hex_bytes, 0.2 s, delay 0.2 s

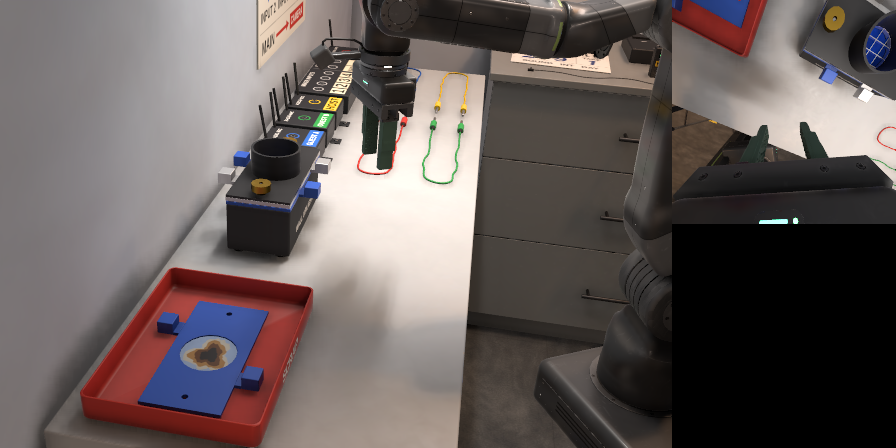R 79 445 1020, 0 100 0, -35 0 94, 44. Base. Camera 1483, 2 48 88, 100 -5 0

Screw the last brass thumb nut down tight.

done
